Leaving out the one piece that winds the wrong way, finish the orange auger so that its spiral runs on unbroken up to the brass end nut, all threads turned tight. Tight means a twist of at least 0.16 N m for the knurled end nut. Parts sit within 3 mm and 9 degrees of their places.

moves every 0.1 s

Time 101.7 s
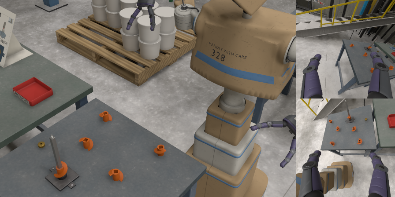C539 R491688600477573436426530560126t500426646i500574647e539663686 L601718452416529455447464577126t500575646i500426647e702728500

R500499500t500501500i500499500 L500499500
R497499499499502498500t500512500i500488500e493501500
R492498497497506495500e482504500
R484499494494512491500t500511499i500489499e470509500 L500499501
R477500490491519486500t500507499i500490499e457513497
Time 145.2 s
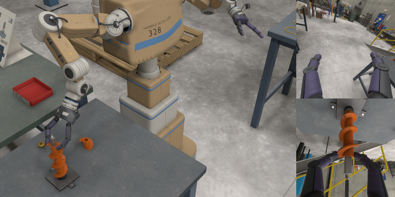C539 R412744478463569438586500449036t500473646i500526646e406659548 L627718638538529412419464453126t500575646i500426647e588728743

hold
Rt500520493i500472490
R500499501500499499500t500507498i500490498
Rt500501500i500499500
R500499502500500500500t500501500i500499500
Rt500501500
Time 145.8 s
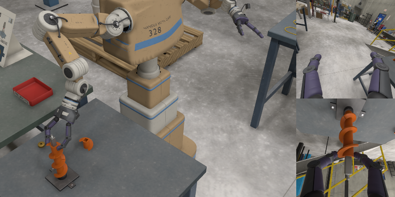C539 R412745478464569438586500450040t500471646i500528646e405659548 L627718638538529412419464453126t500575646i500426647e588728743

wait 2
Ri500498500
R500497502t500503499i500497499
R504490509t500501500i500499500
R509480518499499500500t500499500i500501500
R516469529499495500500t500496500i500503500
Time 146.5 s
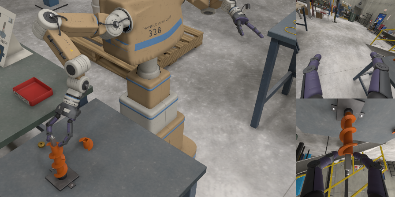C539 R414741482464569437587500450039t500472646i500528646e405656550 L627718638538529412419464453126t500575646i500426647e588728742

R519467536500490500500t500494500i500505500
R516481536501481501500t500496500e479486547
R512499533500473500500
R508512528500469499500
R506516523500469499500
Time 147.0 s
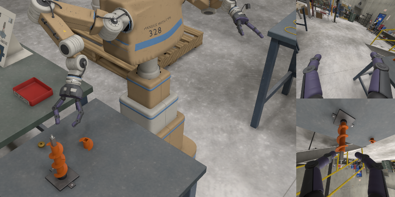C539 R422735499488569429599501485049t500466646i500532646e392656578 L627718638538529412419464453126t500575646i500426647e588728743

R506517517500473499500e481536557
R505514512500477499500e499497525
R503512509499480500500e507477505
R501512509499479500500e506483499
R501516512499473499500e504491493
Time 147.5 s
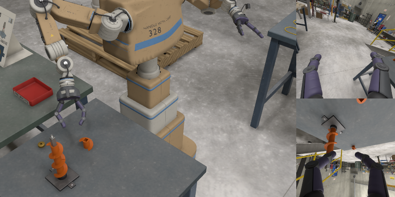C539 R425743505516569429597500523049t500466646i500533646e390658591 L627718638538529412419464453126t500575646i500426647e588728742

R501520514499468499500e501497486
R501522514499467500500
R502523514500467500500
R503523514500468500500
R504525515500467500500
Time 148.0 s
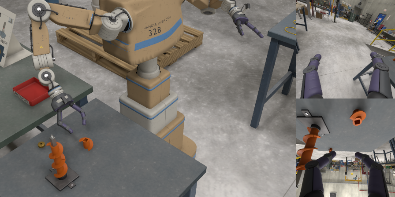C539 R427756513555568452565501576049t500466646i500533646e389661582 L627718638538529412419464453126t500575646i500426647e588728742

R505527515500467500500
R505526513500471500500
R504523511500478500500
R503515509501486500500
R502506505
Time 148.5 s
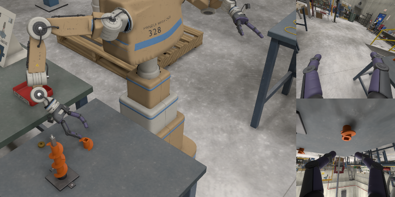C539 R429768520571568482524500597049t500466646i500533646e391671566 L627718638538529412419464453126t500575646i500426647e588728742

R501501502
hold
hold
R501505500
R501512499t500501500i500499500
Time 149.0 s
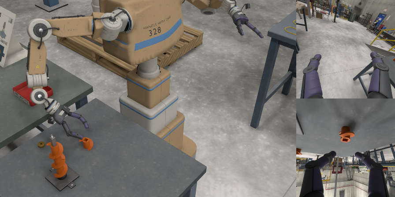C539 R430770521571568483523500597049t500466646i500533646e391672565 L627718638538529412419464453126t500575646i500426647e588728742

R501518499t500505499i500493499
R501521499499501501500t500504500i500496500
R501520500t500507499i500489498
R500517500t500503501i500498501e499517500
R500512501t500507499i500491498e497515504
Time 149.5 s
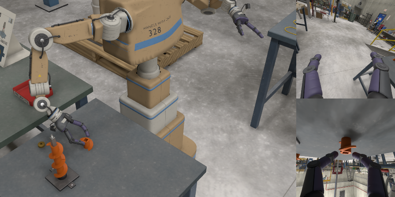C539 R430780520571568482524501597036t500472645i500525646e391682563 L627718638538529412419464453126t500575646i500426647e588728742

R499506501t500503500i500498501e497509506
Rt500505500i500496501
Rt500503501i500503501
Rt500504500
Rt500503499i500493498
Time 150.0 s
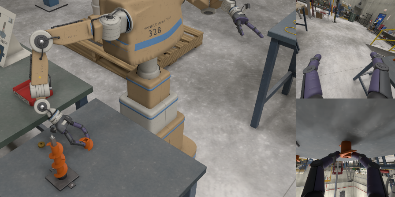C539 R430783520571568482524501597028t500479646i500524647e391684565 L627718638538529412419464453126t500575646i500426647e588728743

Rt500512495i500478492
Rt500520491i500466485
Rt500523489i500466483
Rt500523489
R501496501i500467484
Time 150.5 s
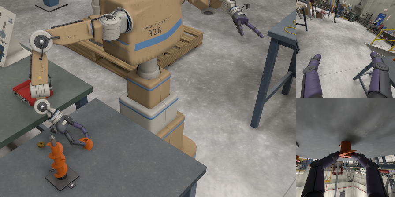C539 R430783520571568482524501597023t500481645i500520646e391684565 L627718638538529412419464453126t500575646i500426647e588728742

R501486501500502500500
R501474499500505500500
R505462490500513500500
R510454480500522499500
R513456472500527499500
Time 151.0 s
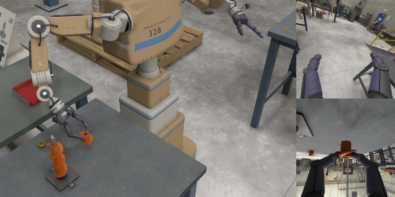C539 R433766513564569466547500588023t500481645i500520646e389673572 L627718638538529412419464453126t500575646i500426647e588728742

R515462468500529499500
R516467467500529500500
R514469467500530500500
R511467470499531500500
R507464475499530500500e504490495
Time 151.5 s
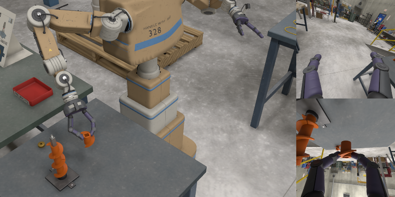C539 R439751497540569440583501555023t500481645i500520646e389666576 L627718638538529412419464453126t500575646i500426647e588728742

R503461480500530500500e507484490
R499458483500531500500
R495456488500531500500
R490457491500531500500
R482458490499531500500
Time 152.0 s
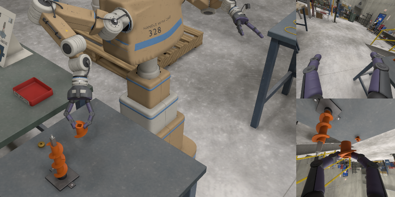C539 R436727487498569428600501498023t500481645i500520646e397651567 L627718638538529412419464453126t500575646i500426647e588728742

R474463487499530500500
R463472483500530500500
R456484482500528500500
R459494484500523500500
R468500488500516500500
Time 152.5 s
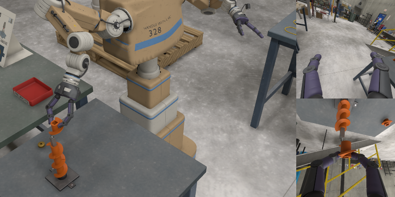C539 R418718479467569435589500455023t500481645i500520646e409642558 L627718638538529412419464453126t500575646i500426647e588728743

R481500494500508501500
R492499499500503501500
hold
R500498502
R500499502
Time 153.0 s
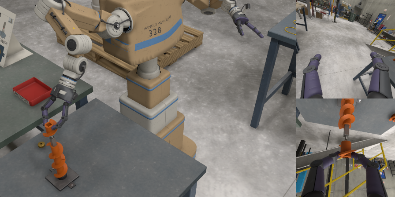C539 R413718477462569438586501449023t500481645i500520646e410643556 L627718638538529412419464453126t500575646i500426647e588728743

R500501502500501500500
R500502502499502500500
R500503502499502500500
R500504503499502499500
R499504503499502499500
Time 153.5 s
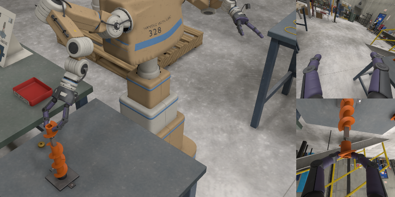C539 R413721478461568438584500446023t500481645i500520646e410644554 L627718638538529412419464453126t500575646i500426647e588728742

R499504502
R500504501
R500504501
R500503502
R500503502
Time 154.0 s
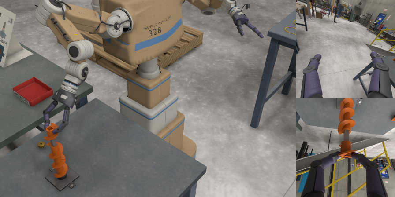C539 R413724478460568438584499445023t500481645i500520646e410645553 L627718638538529412419464453126t500575646i500426647e588728743

R500504502
R500504501
hold
hold
hold
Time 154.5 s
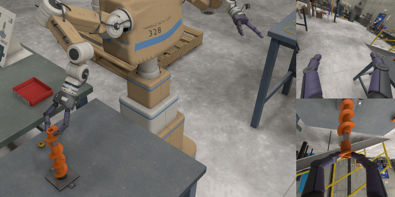C539 R413726478460568438584499445023t500481645i500520646e410646552 L627718638538529412419464453126t500575646i500426647e588728743

hold
R499499502
R499508502
R500517502
R500518502
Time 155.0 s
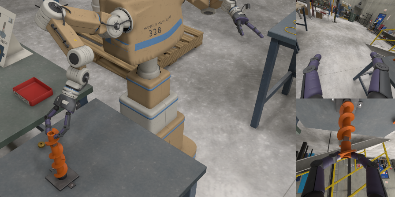C539 R413731478460568438584499445023t500481645i500520646e410649550 L627718638538529412419464453126t500575646i500426647e588728743

R500513502
R500507502
R500502502
R500500502
hold
hold
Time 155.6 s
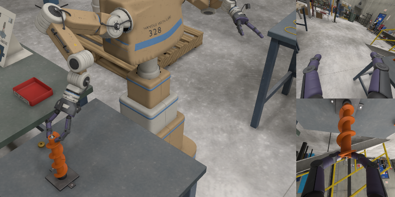C539 R413734478460568438584499445023t500481645i500520646e410651548 L627718638538529412419464453126t500575646i500426647e588728743

R500499502501500500500t500512496i500482493
Rt500499500i500499500
Rt500498500i500502500
Rt500496500i500504500
Rt500497500
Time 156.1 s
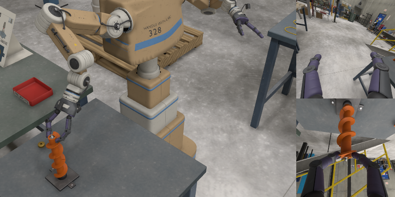C539 R413735478460569439584500445029t500477645i500524646e410651548 L627718638538529412419464453126t500575646i500426647e588728743

hold
Ri500502500
hold
R501497502t500494500i500506500
R504490508t500492500i500507500
R509482516t500492501i500507501
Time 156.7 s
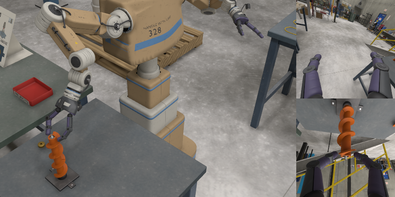C539 R415732480460569439584500445043t500470645i500530646e410650549 L627718638538529412419464453126t500575646i500426647e588728742

R514472527500497499500
R515469535502492499500
R501484536506484498500
R486506532509477497500
R480519525510473496500
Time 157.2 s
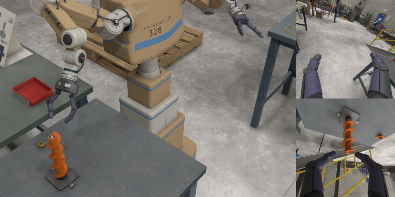C539 R417726495476574437594501465049t500467646i500533647e400644571 L627718638538529412419464453126t500575646i500426647e588728743

R479522519510472497500
R480522514510472498500
R481521513511471499500
R482520512511471500500
R481520511510471502500
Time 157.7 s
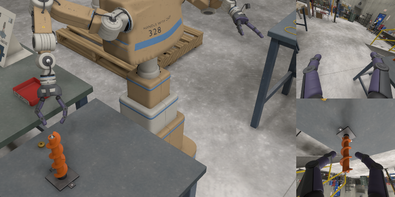C539 R406739503511586451598500521049t500467646i500533647e390656588 L627718638538529412419464453126t500575646i500426647e588728742

R482519509510471503500
R482519509510471504500
R483519509509472505500
R484520509508472506500
R485520509508472508500
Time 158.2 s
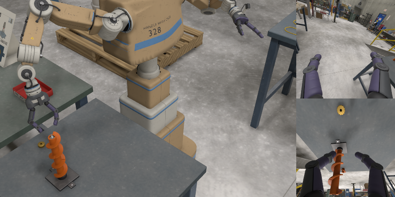C539 R397751509523594475574500568049t500467646i500533647e392656576 L627718638538529412419464453126t500575646i500426647e588728742

R484520509507472509500
R484521510506472509500
R484522510506471509500
R484523511505472510500
R484525512503472511500
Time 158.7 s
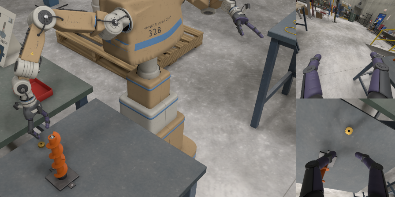C539 R388764514514599496529500596049t500467646i500533647e398657560 L627718638538529412419464453126t500575646i500426647e588728742

R483527512502472511500
R483527512501474510500
R486525511500479508500
R490519509500485506500
R495510506500492504500
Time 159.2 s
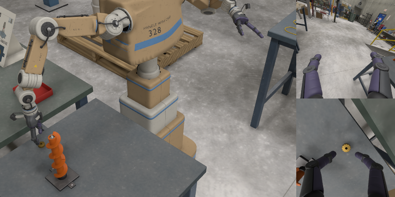C539 R381777519501600501491499600049t500467646i500533647e401663552 L627718638538529412419464453126t500575646i500426647e588728742

hold
hold
R500498501499500500500
hold
hold
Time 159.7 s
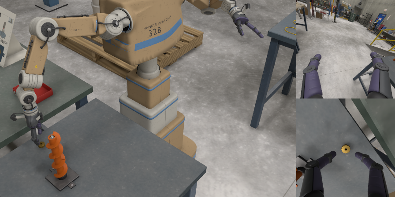C539 R381777519500600500490500600049t500467646i500533647e401663552 L627718638538529412419464453126t500575646i500426647e588728742

R500504501
R501509501
R501514501
R501516501t500501500i500498500
R501516502t500505499i500492498
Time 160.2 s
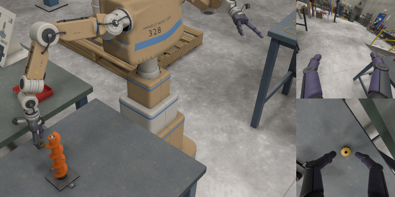C539 R381783519500600500490500600049t500467646i500533647e401668550 L627718638538529412419464453126t500575646i500426647e588728742

R500514502t500504500i500495500
R500509501t500508499i500489498
R500505501t500504500i500497500
Rt500510500i500496500
Rt500504501i500497501
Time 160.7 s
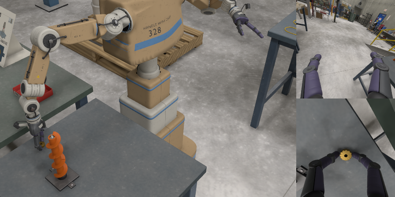C539 R381788519500600500490500600029t500478646i500524646e401672548 L627718638538529412419464453126t500575646i500426647e588728742

Rt500504501
Rt500503499i500495499
Rt500514495i500482494
Rt500522490i500470486
Rt500524489i500466483
Rt500525489i500465483
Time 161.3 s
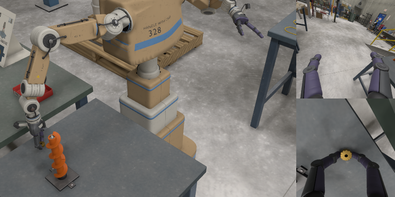C539 R381788519500600500490500600024t500481645i500522646e401672548 L627718638538529412419464453126t500575646i500426647e588728742

R500496501t500524489i500465483
R500487501500499500500
R501475500500495500500
R505463496500486500500
R507454492500477500500e505469507
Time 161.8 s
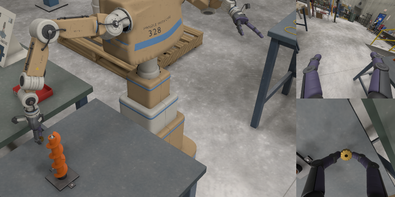C539 R382777518500600500476500597024t500481645i500522646e401664551 L627718638538529412419464453126t500575646i500426647e588728742

R509453489500472500500e508469506
R510457487500471500500
R511461486501470499500
R512463486501470499500
R511464486500470499500
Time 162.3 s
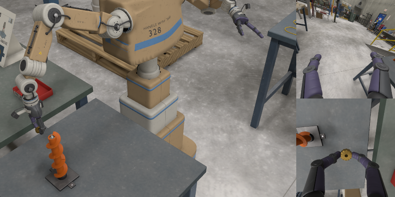C539 R388756510500600500429500571024t500481645i500522646e408649552 L627718638538529412419464453126t500575646i500426647e588728742

R511465486500470500500
R511466486500470500500
R511467486500470499500
R512468484500469499500
R513470483500470500500
